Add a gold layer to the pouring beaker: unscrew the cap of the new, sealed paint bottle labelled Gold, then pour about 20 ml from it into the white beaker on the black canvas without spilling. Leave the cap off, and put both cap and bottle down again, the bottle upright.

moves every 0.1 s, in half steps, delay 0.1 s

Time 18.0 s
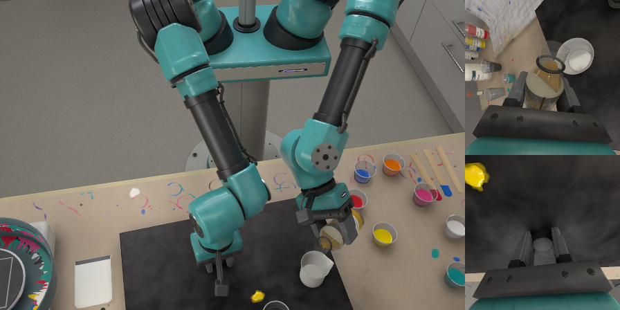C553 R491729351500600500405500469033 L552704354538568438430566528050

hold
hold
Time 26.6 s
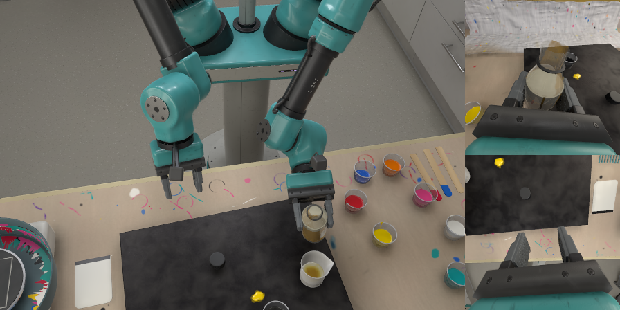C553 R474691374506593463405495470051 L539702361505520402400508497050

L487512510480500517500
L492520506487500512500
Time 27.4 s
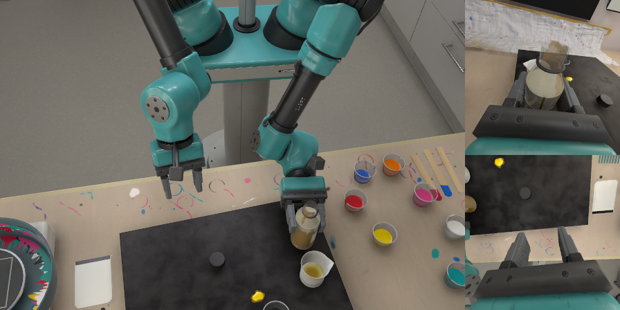C553 R474691374506593463405495470051 L537709362504510401400500496059

hold
hold
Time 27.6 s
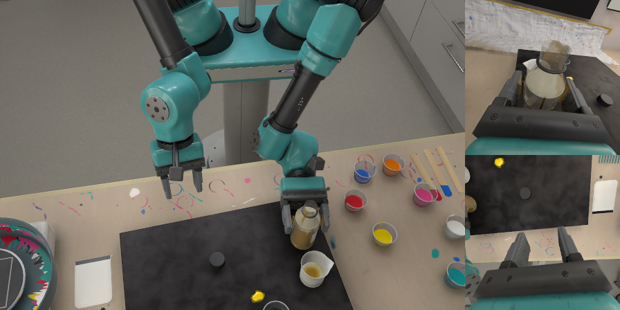C553 R474691374506593463405495470051 L537709362504511401400500496076

hold
hold
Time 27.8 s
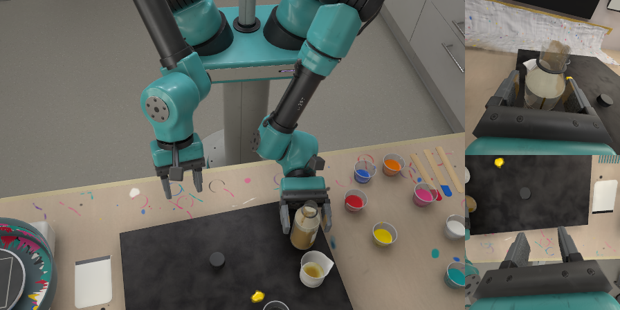C553 R474691374506593463405495470051 L537709362504511401400500496076

hold
hold
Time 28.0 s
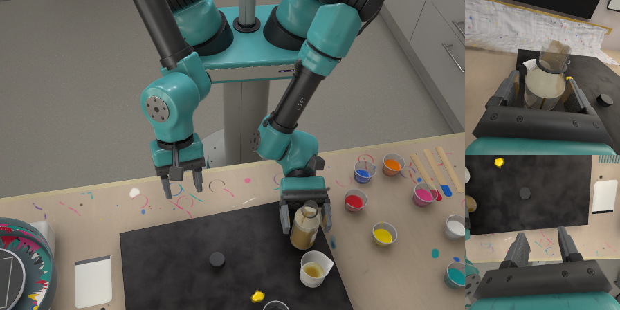C553 R474691374506593463405495470051 L537709362504511401400500496076

hold
L499498506
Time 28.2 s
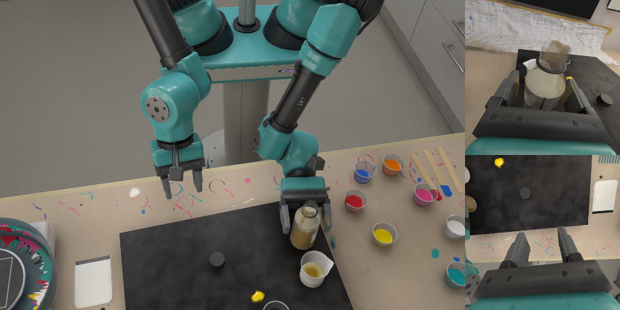C553 R474691374506593463405495470051 L537709362504511401400500496076

L499496516
L499490528
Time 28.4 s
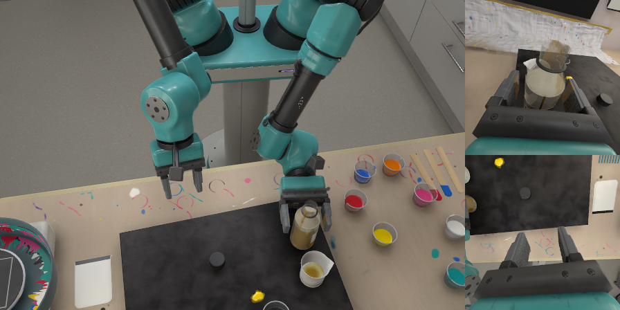C553 R474691374506593463405495470051 L537708363504511401400500496076

L498484541503500500500
L496472555506500501500
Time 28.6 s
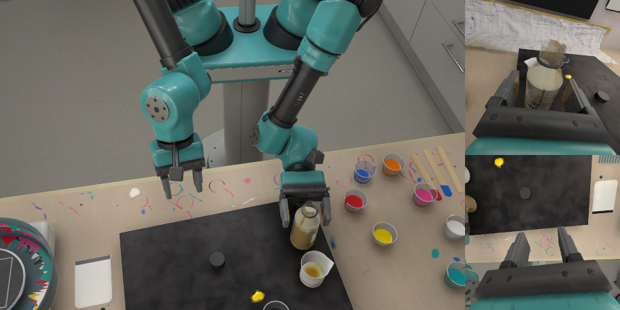C553 R474691374506593463405495470051 L537706369504512401400500496076

L498462564511500502500
L499452568518500501500
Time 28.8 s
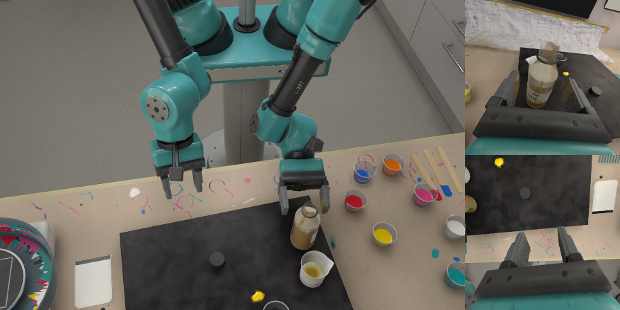C553 R474691374506593463405495470051 L537703375504515401400500496076

L497446570524500499500
L497442572528500501500
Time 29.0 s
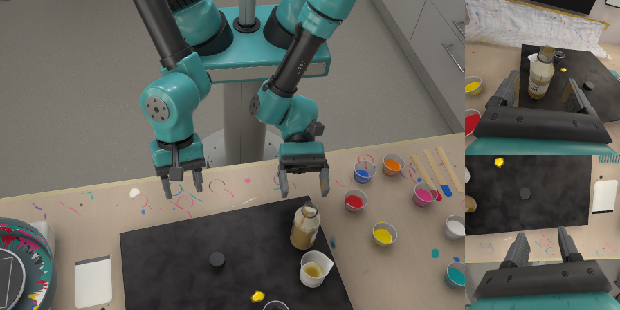C553 R474691374507593463405495470051 L537697383504524403400500496076

L495444571530500503500
L496448565528500501500
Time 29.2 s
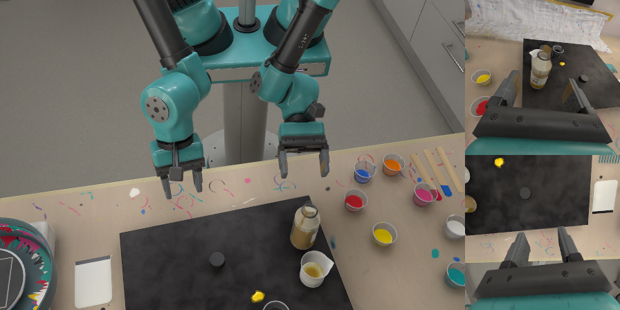C553 R474691374507593463405495470051 L536691391504534406400500496076

L496456555526500501500
L497470540518500501500
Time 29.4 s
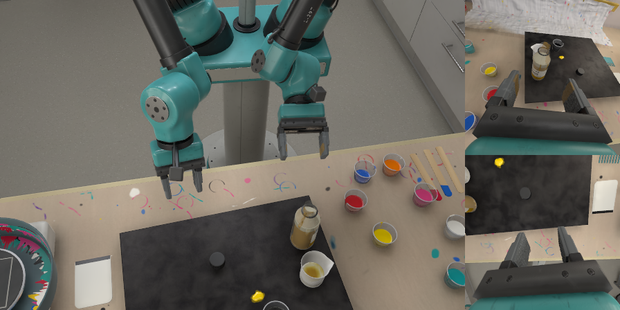C553 R474691374507593463405495470051 L536686397504543410400500496076

L498482524510502500500
L498492511506500501500
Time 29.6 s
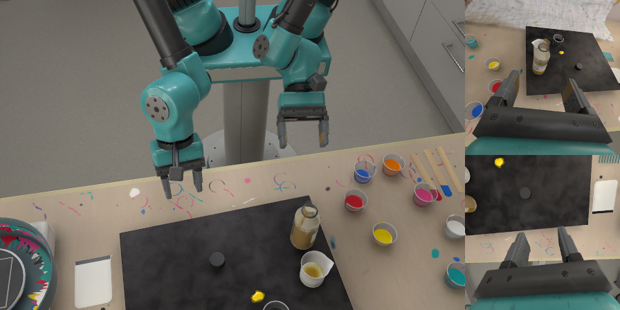C553 R474691374506593463405495470051 L536684400503546411400500496076

hold
L499500498500500500500
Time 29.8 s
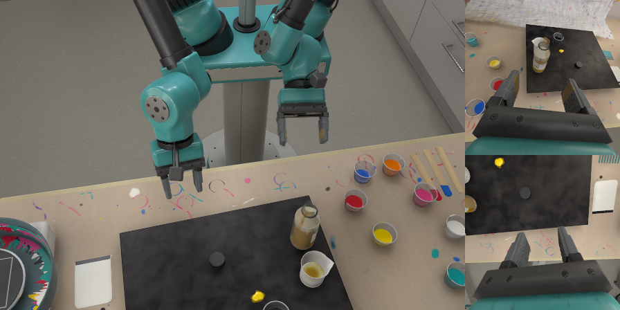C553 R474691374506593463405495470051 L536683400503547412400500496076

hold
hold
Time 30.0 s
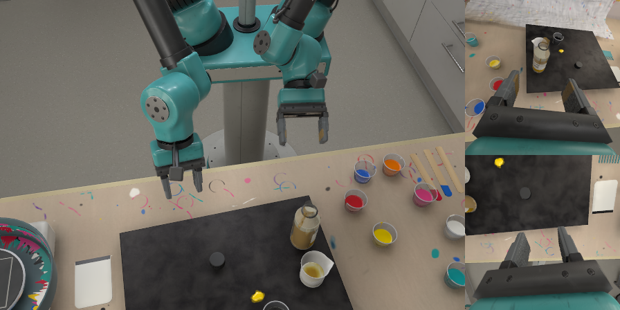C553 R474691374506593463405495470051 L536683400503547412400500496076

hold
hold
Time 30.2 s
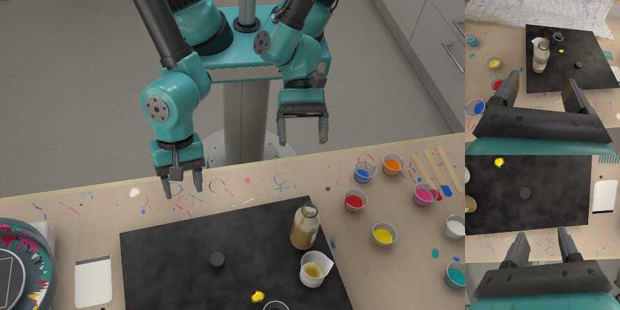C553 R474691374506593463405495470051 L536683400503547412400500496076

hold
hold
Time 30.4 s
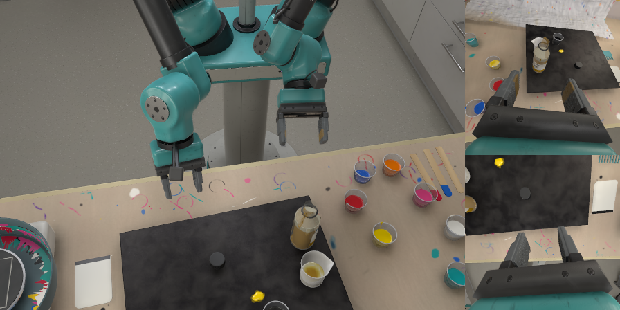C553 R474691374506593463405495470051 L536683400503547412400500496076

hold
hold
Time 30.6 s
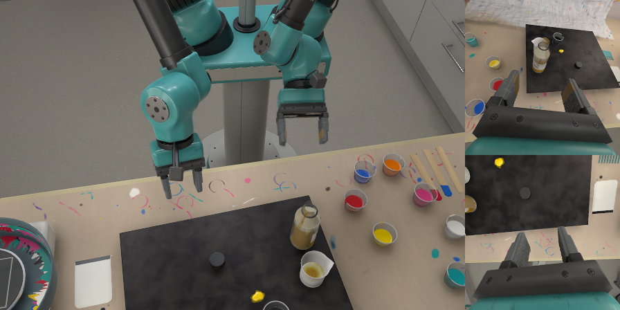C553 R474691374506593463405495470051 L536683400503547412400500496076

hold
hold
